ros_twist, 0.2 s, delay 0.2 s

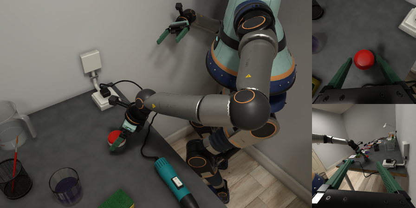R 337 -9 213, 29 96 -7, 90 -29 -34, 80. L 451 407 51, 49 -4 -87, -5 -100 1, 76. Camera 220 931 721, 13 -72 -68, -98 -18 0

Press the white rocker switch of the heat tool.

right_twist: {linear: {x: 0.000, y: 0.000, z: 0.000}, angular: {x: 0.00, y: 0.00, z: 0.00}}
right_gripper: {position: 0.080}
left_twist: {linear: {x: -0.015, y: 0.002, z: 0.040}, angular: {x: 0.00, y: 0.00, z: 0.00}}
left_gripper: {position: 0.080}
